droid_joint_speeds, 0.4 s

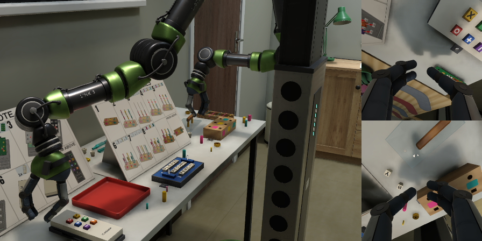R joints -2 -23 112 34 -76 114, 327 -158 95, -8 -4 -100, -43 -90 7, 19, tips 0 -19 146, 12 18 147, -12 17 146. L joints 61 31 48 -27 -95 -28, 300 752 93, 6 34 -94, -89 -40 -21, 18, tips 0 18 146, 12 -17 147, -12 -16 146. Torso joints 762. Base. Camera -381 1338 604, 44 -84 -31, -88 -47 1

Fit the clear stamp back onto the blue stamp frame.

[0.16, 0.07, -0.11, -0.46, 0.63, 1.04, 0.86, 0.000, 0.000, 0.000, 0.000, 0.000, 0.000, 0.000, 0.000, 0.000, 0.00, 0.00, 0.00, 0.00, 0.00, 0.00, 0.86, 0.000, 0.000, 0.000, 0.000, 0.000, 0.000, 0.000, 0.000, 0.000, 0.000, 0.000, 0.000, 0.000]
